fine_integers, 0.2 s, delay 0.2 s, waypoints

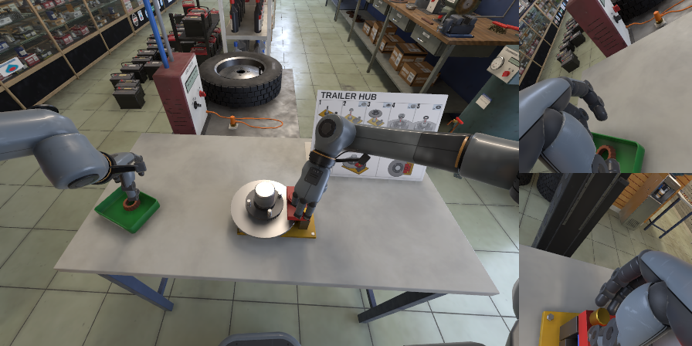R 440 -147 970, 1 2 -100, -82 57 1, 23, tips 17 27 123, 25 66 125, 6 66 125, -13 40 65. L 490 304 1037, 1 0 -100, -97 -26 -1, 29, tips 18 -16 108, 27 -78 109, 6 -44 75, -13 -40 66. Head -2 49. Camera 129 -3 1483, 66 -2 -75, -4 -100 0
43955,-14718,97010,-14431,27732,227,2278,1690,2686,12342,2524,6611,12496,560,6617,12469,-1310,3992,6537,49018,30361,103719,-24821,19091,-91,2883,1767,-1551,10761,2682,-7789,10918,560,-4379,7504,-1310,-4008,6619,-375,8509

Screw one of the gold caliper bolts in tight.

44084,-14609,97000,-24626,19335,202,2184,1611,2743,12303,2519,6655,12481,560,6576,12481,-1332,3998,6573,48956,30396,103744,-24832,19090,-50,2897,1799,-1482,10845,2698,-7822,10922,560,-4402,7420,-1327,-4006,6630,-365,8504
